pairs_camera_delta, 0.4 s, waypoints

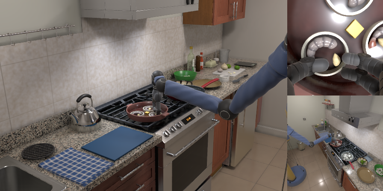R 92 115 2144, 1 90 43, -8 -43 90, 22, tips 0 -23 159, 15 21 160, -15 22 160. Base. Camera 1780, -3 -95 -32

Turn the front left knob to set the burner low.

position x=-1 y=-70 z=-24 rotation rx=+9.2 ry=-3.2 rz=+8.3 grip=+1 thumb thumb_x=+0 thumb_y=+0 thumb_z=+0 index index_x=+0 index_y=+0 index_z=+0 middle middle_x=+0 middle_y=+0 middle_z=+0 | base forward=+0 left=+0 turn_left=+0.0
